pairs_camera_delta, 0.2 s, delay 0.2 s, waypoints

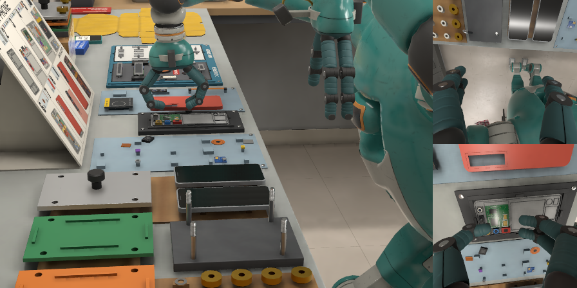R -84 -74 1494, 6 92 38, 99 -8 6, 42, tips 0 -30 130, 12 29 131, -12 29 131. L 159 -76 1050, -1 92 38, -11 -38 92, 126, tips 0 75 145, 12 -74 147, -12 -74 147. Base. Camera 526, 1 -93 -38

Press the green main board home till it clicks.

R: position x=+30 y=-2 z=+5 rotation rx=+1.2 ry=+3.4 rz=-9.2 grip=-1 thumb thumb_x=+0 thumb_y=+0 thumb_z=+1 index index_x=+0 index_y=-1 index_z=+0 middle middle_x=+0 middle_y=+0 middle_z=+0 | L: position x=+0 y=+0 z=+0 rotation rx=+0.0 ry=+0.0 rz=-0.1 | base forward=+0 left=+0 turn_left=+0.0
